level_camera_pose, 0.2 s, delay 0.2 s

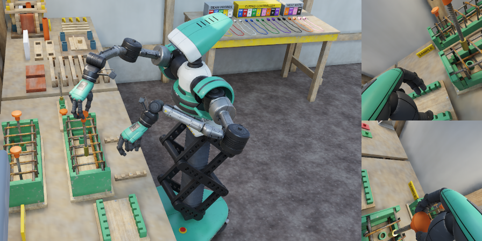R -329 905 1377, 2 100 0, -53 1 -85, 32, tips 5 23 123, 27 66 125, 9 74 125, -10 43 56, -20 38 54. L -132 1010 1288, 0 100 0, 88 0 47, 41, tips 15 -19 125, 24 -74 125, 6 -74 126, -9 -40 65, -21 -39 60. Base. Camera 1284, 4 55 83, 100 -7 0
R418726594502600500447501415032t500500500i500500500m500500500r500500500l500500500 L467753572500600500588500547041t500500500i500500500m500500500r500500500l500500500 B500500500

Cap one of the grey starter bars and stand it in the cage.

R419737594501600498447499415017t516550474i494475490m496471488l501500500 L467753572500600500588500547040l500500499
